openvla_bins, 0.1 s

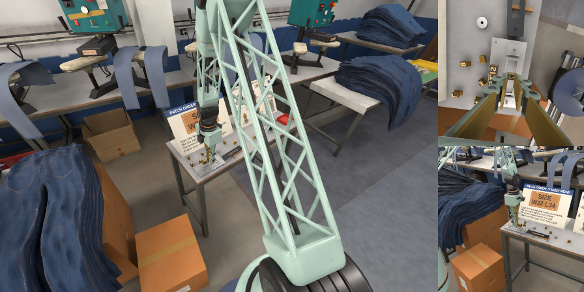R -49 80 1044, 1 73 68, 60 54 -59, 15. Camera 1660, 0 -73 -68

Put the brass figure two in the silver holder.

129 131 131 128 128 128 0
